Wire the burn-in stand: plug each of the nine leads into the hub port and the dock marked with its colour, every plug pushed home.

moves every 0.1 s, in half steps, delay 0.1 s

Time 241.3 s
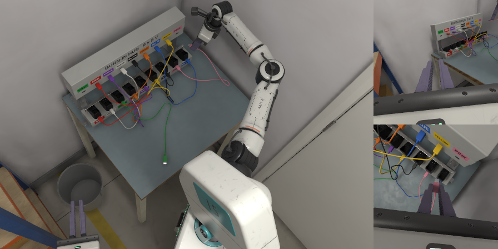C566 R541818480475596512550502586016e597756409 L441819311482517597598504517016e476793176

R468506538503552500500
R472512532503532500500
R475516529503516500500
R480518525501506498500
R483518520
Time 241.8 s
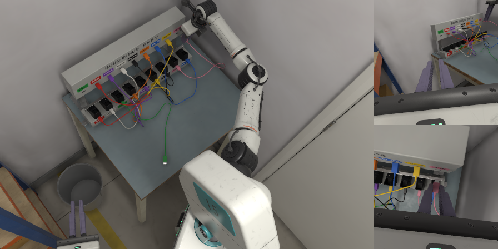C566 R533821490481596522576501565016e584767412 L441819311482517597598504517016e476793176

R489512512
R495506507
hold
hold
R500500500
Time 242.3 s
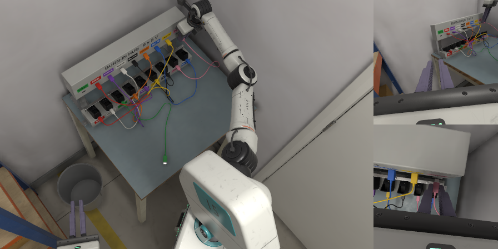C566 R531823492482596522576500565016e580769412 L441819311482517597598504517016e476793176

hold
hold
hold
hold
hold
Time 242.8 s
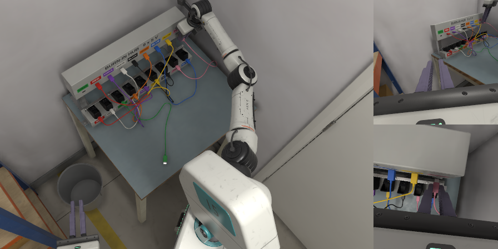C566 R531823492482596522576500565016e580769412 L441819311482516597598503517016e476793176

hold
hold
R497500505
R492500511
R489500512502500501500
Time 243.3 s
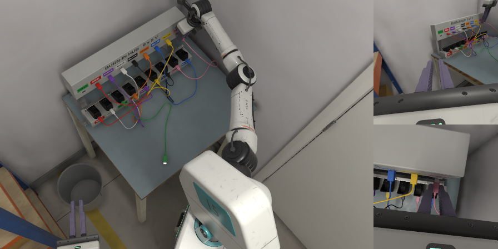C566 R530823493481596522576500565016e577769413 L441819311482516597598503517016e476793176

R489500509
R489498512503500502500
R487498515
R484498518505500503500
R482498522
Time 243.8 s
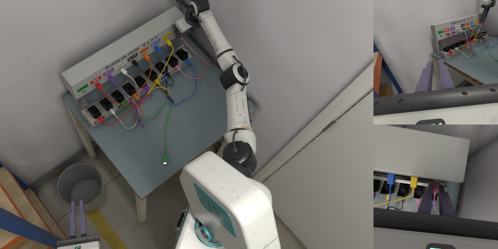C566 R529823494482596520576501565016e572769413 L441819311482516597598504517016e476793176

R481498523
hold
hold
hold
R491500513509500504500
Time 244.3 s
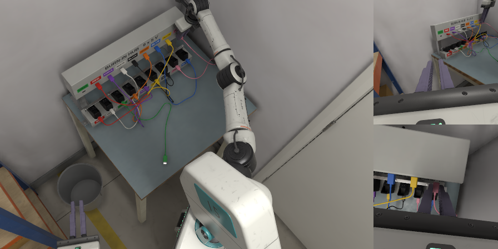C566 R529823494483597519576501565016e570769413 L441819311482516597598504517016e476793176

R499500502508500503510
R500500500505500503509
R498500499
hold
R498500499500500500500
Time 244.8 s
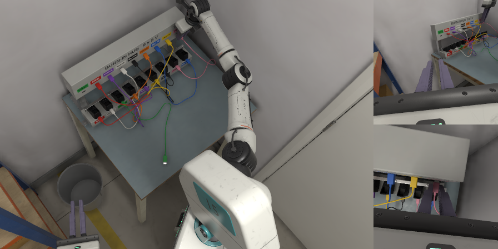C566 R529823494481596522576500565026e576770413 L441819311482516597598503517016e476793176

hold
hold
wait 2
R504500498498500499500
R507502493496500495500
R513506485490500490500
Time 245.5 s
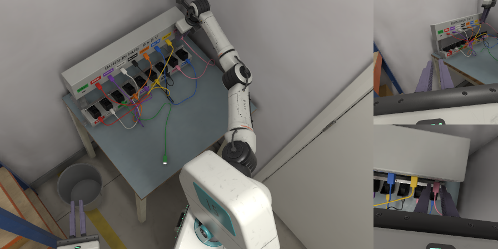C566 R530823493482596521576500565025e575769413 L441819311482516597598503517016e476793176

R518510478485500487500
R516506482488500489500
R509504487492500494500
hold
hold
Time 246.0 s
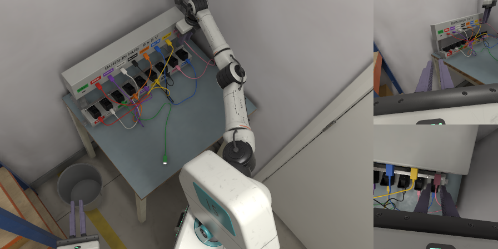C566 R533825489490599512576500565025e570768413 L441819311482516597598504517016e476793176

R500500500
R500500500500500500475
hold
hold
hold
hold
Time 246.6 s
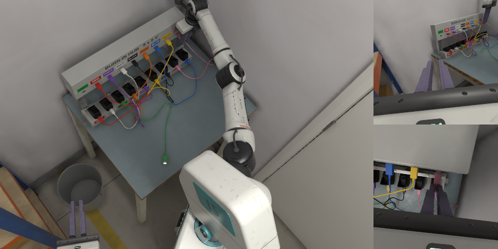C566 R533825489490599511576500565004e570768413 L441819311482516597598503517016e476793176

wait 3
R497498505502500501500
R494498508503500502500
R491498513
R488498514
R487500515
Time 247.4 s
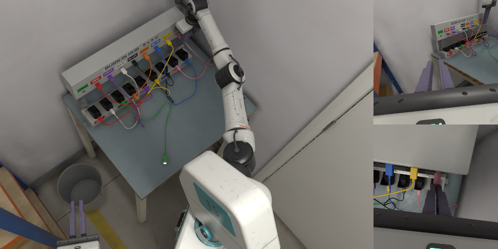C566 R533825490490599511576500565004e567767413 L441819311482516597598504517016e476793176

R486500517
R488500514505500503500
hold
hold
hold
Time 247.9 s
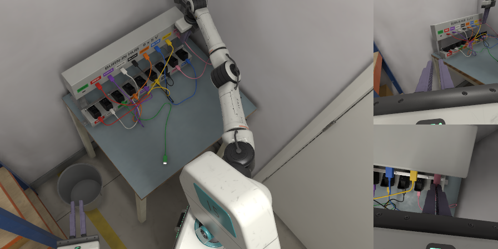C566 R533825491490599511577500564004e565767413 L441819311482516597598504517016e476793176

R491500509503500502500
R498500503
R500500500502500501500
R502500497
R502500497
hold
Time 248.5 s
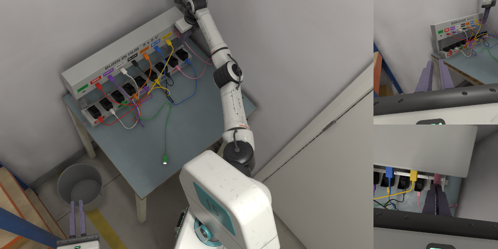C566 R532825490489599512577500564004e568768413 L441819311482517597598503517016e476793176

hold
R504500498500500497518
hold
hold
hold
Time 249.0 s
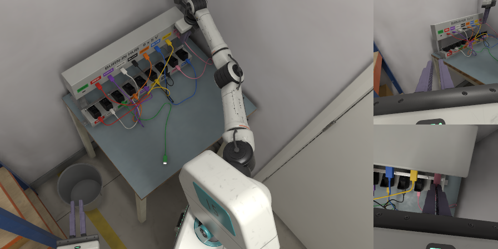C566 R533825490490599512577500564016e568768413 L441819311482517597598503517016e476793176

hold
R500500500
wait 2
R500498500
R500494500
R500486500
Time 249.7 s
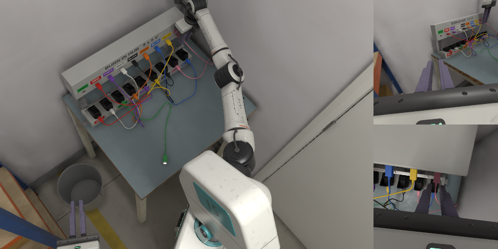C566 R533825490490599512577499564022e568768413 L441819311482516597598503517016e476793176

R500474500
R501468498
R500464500
R495466497500500500509
R487476491
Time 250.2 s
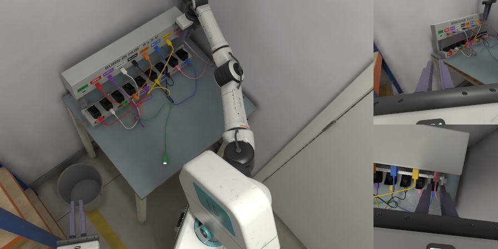C566 R533817490490599512577500564022e567764413 L441819311482516597598504517016e476793176

R469486478502500501500
R445494461502500504500
R426500445502500504500
R413502436504500505500
R408502432504500505500
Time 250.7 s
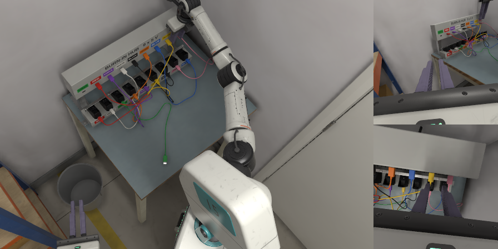C566 R519814480488598515577499564031e572769413 L441819311482516597598503517016e476793176

R408502432504500505500
R417506441504498505500
R435516454
R458518470500500503500
R479514485
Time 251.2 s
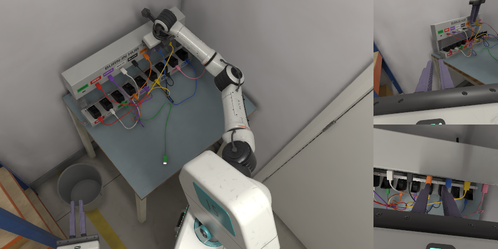C566 R498816465485597518576500565031e568773412 L441819311482516597598503517016e476793176

R493508495
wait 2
R500500500
hold
R499500502
R498502503
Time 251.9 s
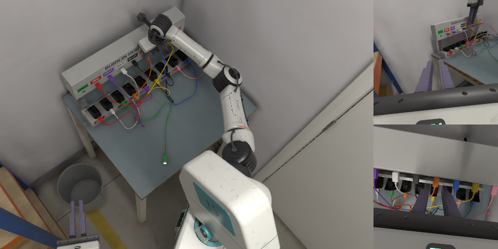C566 R496818463484597518576500564031e567774412 L441819311482516597598504517016e476793176

R495508507
R493518510
R491524509
R495526504
R499520502
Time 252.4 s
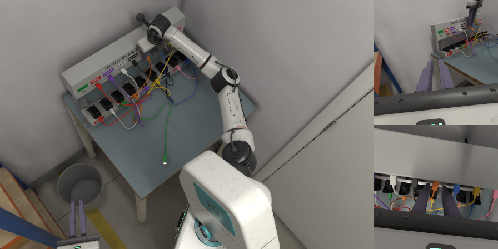C566 R495822465485597518576500565031e565775412 L441819311482517597598503517016e476793176

R500512500
hold
hold
hold
R500500500500500500469
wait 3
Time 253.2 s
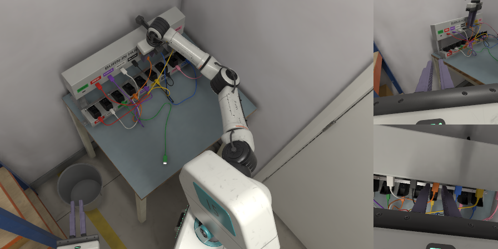C566 R495824465484597518576500564031e566775412 L441819311482516597598504517016e476793176

hold
hold
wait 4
R498500503502500501500
R494500508503500502500
R492498511
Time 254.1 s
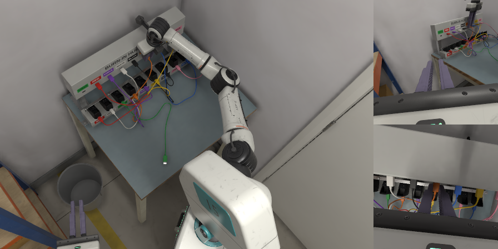C566 R495824465484597519576500565016e566776412 L441819311482516597598504517016e476793176

R488498514503500502500
R484500518505500503500
R482500522
R483500520507500507500
hold
